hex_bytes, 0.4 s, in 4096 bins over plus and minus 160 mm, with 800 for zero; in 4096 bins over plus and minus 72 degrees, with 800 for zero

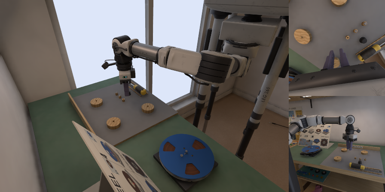R -89 424 686, 1 100 0, -11 1 99, 18. Camera 520, -1 55 84, 100 1 0

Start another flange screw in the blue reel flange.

980B2A90C8018047E8D57
